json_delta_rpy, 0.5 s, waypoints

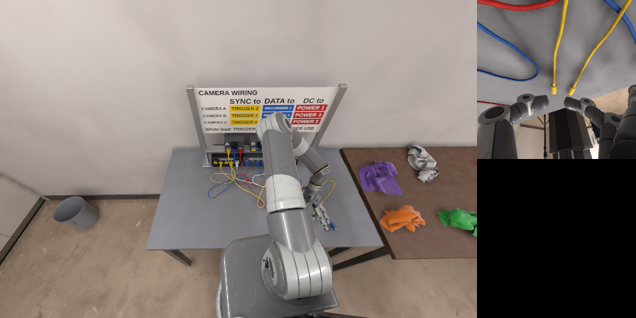R 317 -243 41, -44 25 -86, -66 -74 13, 25, tips 0 -25 158, 30 125 156, 0 23 160, -30 125 157. Base. Camera 14 146 984, 61 -9 -79, -14 -99 0

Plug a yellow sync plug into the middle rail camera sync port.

{"arm": {"position": {"x": -1.0, "y": 2.5, "z": -33.0}, "rotation": {"roll": 0.1, "pitch": -0.4, "yaw": 0.6}, "grip": 0.05, "thumb": {"thumb_x": 0.0, "thumb_y": 7.9, "thumb_z": 0.0}, "index": {"index_x": 0.0, "index_y": 0.5, "index_z": -0.5}, "middle": {"middle_x": 0.0, "middle_y": -9.8, "middle_z": 0.0}, "ring": {"ring_x": 0.0, "ring_y": 0.7, "ring_z": -0.8}}}
